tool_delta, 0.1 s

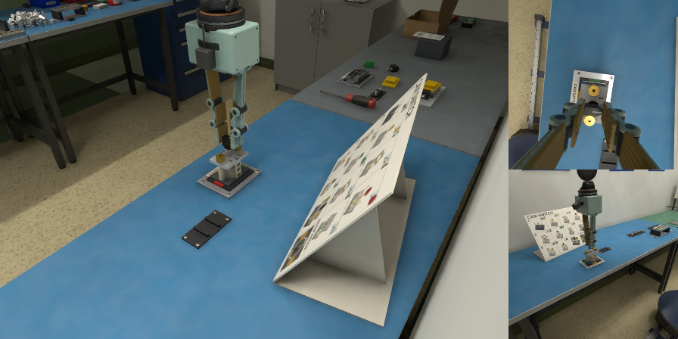R -60 424 713, 1 100 0, 80 -1 -60, 31. Base. Camera 553, 0 59 81, 100 1 0

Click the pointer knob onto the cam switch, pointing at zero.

R500500502501499499490 B500500500
